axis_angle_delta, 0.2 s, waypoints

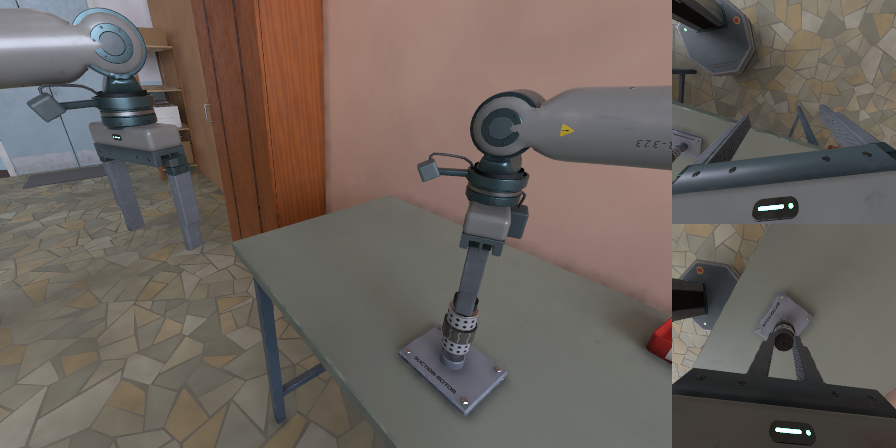R 561 30 1012, 0 1 -100, 100 -1 0, 32. L 406 488 1094, 0 0 -100, 0 100 0, 128. Camera 137 43 1329, 80 40 -45, 44 -90 0

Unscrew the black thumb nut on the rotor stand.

right position: 0.0 -0.1 0.0; rotation: -0.01 0.00 1.00 39.0; gripper: 0.0
left position: 0.0 0.0 0.0; rotation: 0.21 0.14 0.97 0.1
